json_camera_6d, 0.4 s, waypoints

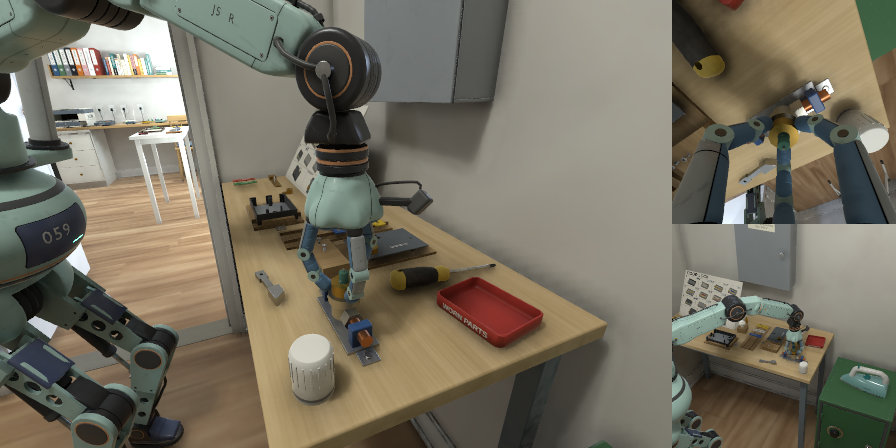R 12 77 416, 3 93 38, -66 30 -69, 32, tips 0 -24 147, 20 11 148, -22 12 148. Camera 296, -3 -92 -38
{"arm": {"position": [0.012, 0.077, 0.416], "rotation": [0.748, 0.231, -0.623, -0.664, 0.298, -0.686], "gripper": 0.032, "thumb": [0.000, -0.024, 0.147], "index": [0.020, 0.011, 0.148], "middle": [-0.022, 0.012, 0.148]}}

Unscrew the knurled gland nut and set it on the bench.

{"arm": {"position": [0.011, 0.077, 0.417], "rotation": [0.757, 0.226, -0.613, -0.653, 0.301, -0.695], "gripper": 0.014, "thumb": [0.000, -0.006, 0.139], "index": [-0.005, -0.002, 0.133], "middle": [0.002, -0.001, 0.134]}}
